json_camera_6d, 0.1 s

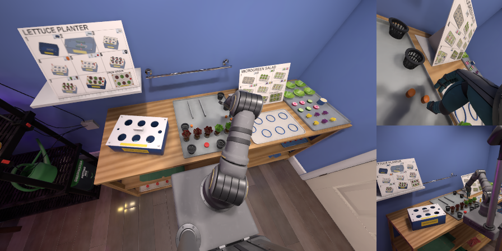R 325 -78 918, 0 58 81, 83 -46 33, 31, tips 13 17 105, 20 61 106, 6 61 105. Base. Head -13 55. Camera 1521, 0 -58 -82
{"arm": {"position": [0.325, -0.078, 0.918], "rotation": [-0.563, -0.671, 0.482, 0.826, -0.455, 0.332], "gripper": 0.031, "thumb": [0.013, 0.017, 0.105], "index": [0.020, 0.061, 0.106], "middle": [0.006, 0.061, 0.105]}, "base": [0.000, 0.000, 0.000], "head": [-0.231, 0.956]}

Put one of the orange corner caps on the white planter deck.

{"arm": {"position": [0.330, -0.068, 0.937], "rotation": [-0.560, -0.674, 0.482, 0.829, -0.456, 0.325], "gripper": 0.031, "thumb": [0.013, 0.017, 0.105], "index": [0.020, 0.061, 0.106], "middle": [0.006, 0.061, 0.105]}, "base": [0.000, 0.000, 0.000], "head": [-0.231, 0.956]}
